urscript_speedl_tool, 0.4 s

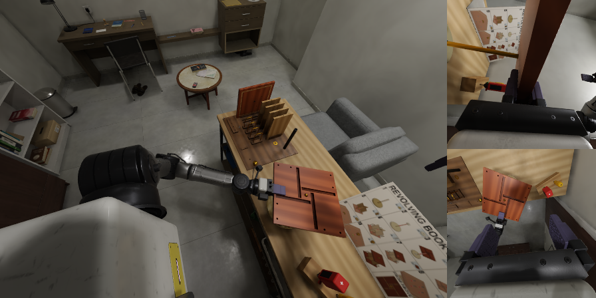R 440 274 87, 0 100 0, 33 0 -95, 94. L 241 645 196, 98 3 -18, 3 -100 -1, 16. Base. Head 71 58. Camera 914, 0 85 53, 100 0 0

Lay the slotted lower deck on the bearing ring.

speedl(in_tool([0.000, 0.000, 0.000, 0.00, 0.00, 0.00]), a=5) # right
rq_move(0) # right
speedl(in_tool([0.002, -0.110, 0.003, 0.00, 0.00, 0.00]), a=5) # left
rq_move(255) # left
set_base([0.000, 0.000, 0.000])
set_head([0.00, 0.00])
